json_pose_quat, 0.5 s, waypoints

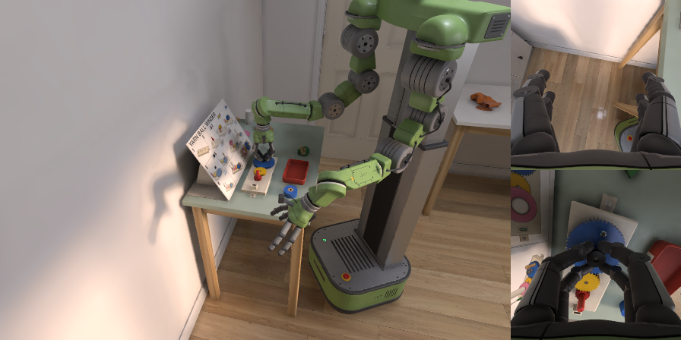R 470 -227 58, -1 0 -100, -98 22 1, 5, tips 19 -10 146, 18 11 146, -18 12 146, -18 -12 146. L 578 288 124, 56 -21 -80, -34 -94 0, 126, tips 18 74 147, 18 -74 147, -18 -74 147, -18 74 147. Base. Camera 811 953 902, -20 -78 -60, -96 27 -3
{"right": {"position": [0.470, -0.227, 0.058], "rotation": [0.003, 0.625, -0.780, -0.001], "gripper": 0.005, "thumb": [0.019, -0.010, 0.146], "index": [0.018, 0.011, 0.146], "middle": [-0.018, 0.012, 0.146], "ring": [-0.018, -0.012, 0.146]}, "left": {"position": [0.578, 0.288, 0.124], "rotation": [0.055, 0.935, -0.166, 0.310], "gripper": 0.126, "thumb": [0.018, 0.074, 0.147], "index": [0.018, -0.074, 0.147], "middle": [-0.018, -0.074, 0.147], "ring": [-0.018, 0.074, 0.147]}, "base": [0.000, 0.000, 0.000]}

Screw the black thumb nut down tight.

{"right": {"rotation": [0.004, 0.186, -0.983, -0.003], "gripper": 0.000, "thumb": [0.019, 0.003, 0.140], "index": [0.018, -0.009, 0.136], "middle": [-0.018, -0.007, 0.137], "ring": [-0.018, 0.006, 0.137]}, "left": {"rotation": [0.056, 0.935, -0.166, 0.310], "middle": [-0.018, -0.073, 0.147]}}
